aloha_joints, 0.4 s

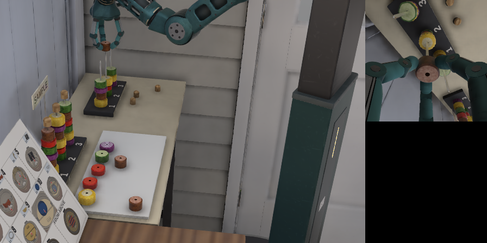R joints -6 39 81 -26 -88 -144, 621 4 206, 0 0 -100, -80 61 0, 27, tips 0 -21 153, 20 11 152, -19 11 152. Torso joints 727. Base. Camera -451 1400 894, 42 -77 -48, -86 -51 6
[-0.097, 0.677, 1.410, -0.454, -1.535, -2.507, 0.19, 0.000, -0.021, 0.153, 0.020, 0.011, 0.152, -0.019, 0.011, 0.152, 0.727, 0.000, 0.000, 0.000]

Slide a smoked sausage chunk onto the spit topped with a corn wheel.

[-0.097, 0.635, 1.327, -0.459, -1.422, -2.451, 0.09, 0.000, -0.016, 0.151, 0.013, 0.008, 0.149, -0.012, 0.008, 0.149, 0.727, 0.000, 0.000, 0.000]
